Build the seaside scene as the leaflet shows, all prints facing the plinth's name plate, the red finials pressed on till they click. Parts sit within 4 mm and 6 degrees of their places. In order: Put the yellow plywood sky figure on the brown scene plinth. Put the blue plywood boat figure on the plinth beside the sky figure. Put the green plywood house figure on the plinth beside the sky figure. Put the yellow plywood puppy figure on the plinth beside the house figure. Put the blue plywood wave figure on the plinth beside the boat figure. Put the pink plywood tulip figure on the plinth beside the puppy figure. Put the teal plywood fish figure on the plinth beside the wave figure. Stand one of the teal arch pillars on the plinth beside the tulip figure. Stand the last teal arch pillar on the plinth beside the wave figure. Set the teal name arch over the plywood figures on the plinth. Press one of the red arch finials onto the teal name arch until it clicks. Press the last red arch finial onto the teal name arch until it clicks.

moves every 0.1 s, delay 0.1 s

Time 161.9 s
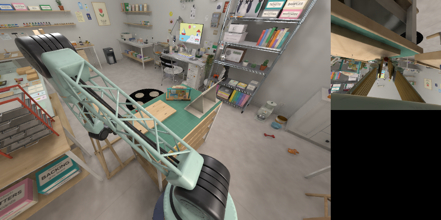C542 R421679428527542587404500530018e410526348

R503476501499501500500
R517473507494506502500
R533479516491511503500
R543485521488514505500
R546487522487516506500
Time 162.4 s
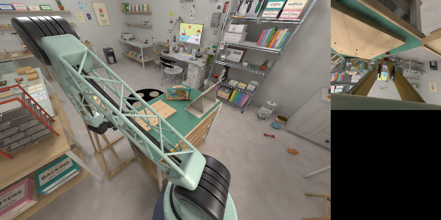C542 R428670431532547582407500536018e419514349

R546489522487516507500
R545489522488516507500
R545488521489516507500
R545488521489516508500
R545489521489515509500
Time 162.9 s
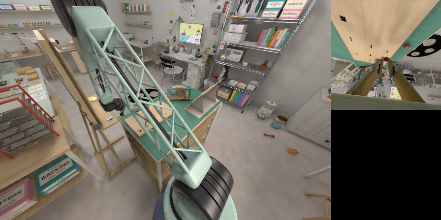C542 R451663442545567560420500560018e444497362

R545488522490515510500
R546488522491515510500
R545489521491515510500
R545489522492515510500
R545488522493516511500
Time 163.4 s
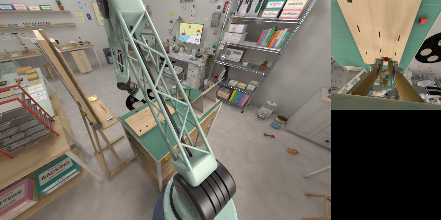C542 R476657454544584531441500581018e475486374

R545489522494516511500
R545489521494515512500
R545489521495515512500
R545488522496515512500
R544489522497515512500
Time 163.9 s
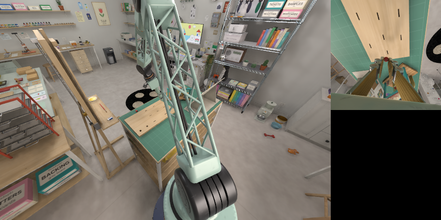C542 R499651465531594511466501594018e500483382

R545489522497515513500
R545489521498515513500
R545489522499515513500
R545489522499515513500
R544489522500515513500
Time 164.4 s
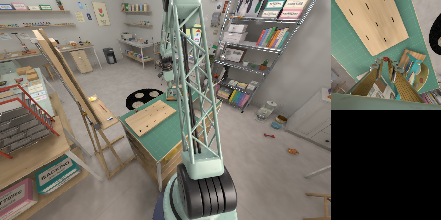C542 R522645477510599500493500600018e525485388

R544488522501515513500
R545488522502515513500
R545489522503515514500
R545490522503515514500
R545489522504515513500
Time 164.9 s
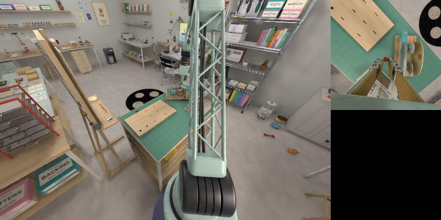C542 R545639488487599502519501598018e549488391

R544489522505516513500
R544488522506516512500
R544490522507515512500
R540497520506513510500
R533507516506511509500
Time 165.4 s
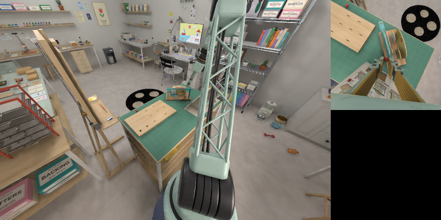C542 R566634499470594513542501591018e566491391

R518516510504507505500
R506521503
R499518499
R499511499501501499500
R499505499
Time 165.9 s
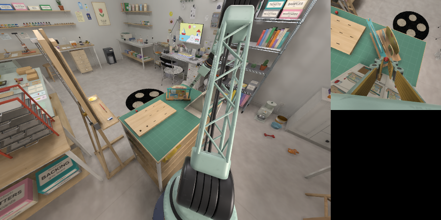C542 R575641503463590522552501586018e575497393

R500504500
hold
hold
hold
hold
R499501499499500499500
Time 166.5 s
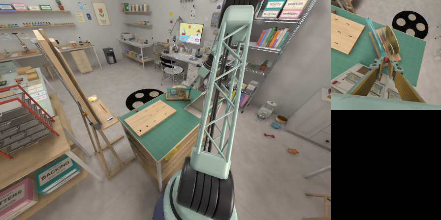C542 R575642503464590522552500585018e575497393

R499504499498500499500
R499505499
R500506500
R500506500
R500506500
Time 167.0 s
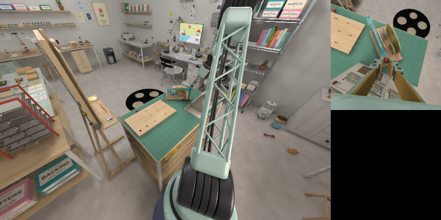C542 R574644503464591520552501585018e574499394

R500506500
R500505499
R500506500
R500507500
R500509500
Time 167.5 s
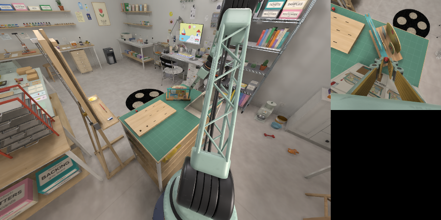C542 R574646503464591521552501585018e575499395

R500511499
R500511499
hold
R499509500
hold
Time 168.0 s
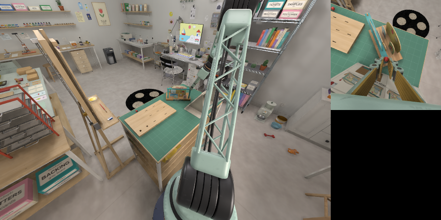C542 R575647503464591522552500585017e575500395

hold
hold
R499505500
R499501500498500499512
R499500500
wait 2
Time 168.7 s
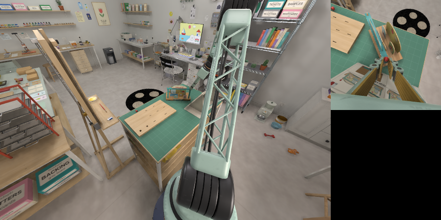C542 R575647503464591521552501585022e575500395

hold
hold
hold
hold
hold
R500499500
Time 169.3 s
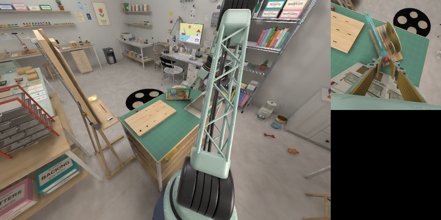C542 R575647503465591520552501585030e575500395

R501496499
R503486498
R506475496
R506461496
R500454495
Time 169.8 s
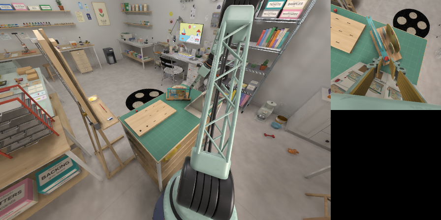C542 R576640502465591520552501585030e575497393

R481465491499500498500
R461485487498501497500
R447504484496501496500
R445512483496501495500
R444516483496501495500
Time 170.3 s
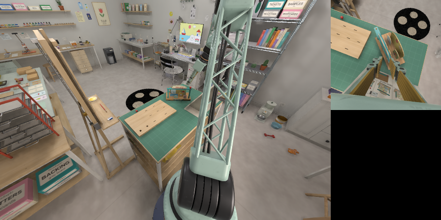C542 R561629496469593519554501584030e565485385

R444516484497501495503
R445516484497502496500
R445516484496502496500
R444516483496501496500
R444515484496501496500
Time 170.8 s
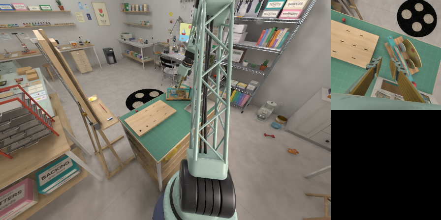C542 R529639487478597514557500582033e542481384

R445515483497501496500
R445516484497501496503
R445516483497501496500
R445516484496502496500
R445516484496502496500
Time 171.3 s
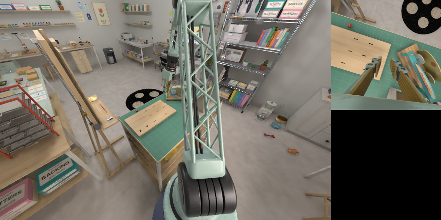C542 R504646479486598510559500581036e526481385

R445516484497501497500
R445516483497501497500
R445517483497501497503
R444516484497501496503
R444516484497501496500
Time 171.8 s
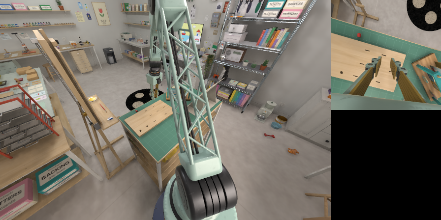C542 R472655470495600505561500579039e501487386

R445516484496502497500
R446517484496502497500
R445516483497501497500
R445516483497501497500
R449515485497501497500
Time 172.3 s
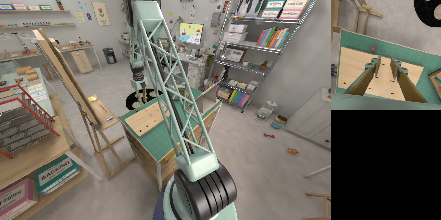C542 R447663462502600499563499577039e483494386

R455515487497501498500
R467516490498501499500
R480517494
R491515497
R498510499500500501500
